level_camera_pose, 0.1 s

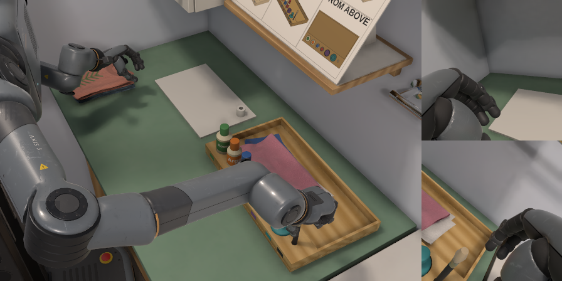R 195 818 612, 6 99 10, 81 -11 58, 54, tips 17 11 124, 27 82 125, 6 82 125, -13 40 67. L -233 855 1201, 53 84 11, -21 26 -94, 30, tips 17 -23 124, 26 -70 125, 6 -71 124, -13 -40 67. Camera 991, -1 69 72, 100 1 0
R549704403506599510581489558054t500500500i500500500m500500500r500500500 L442714550553584511479526406030t500500500i500500500m500500500r500500500

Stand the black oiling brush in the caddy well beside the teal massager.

R548702400501598518579488560054 L442714550553584511479526406031t500501500m500499500
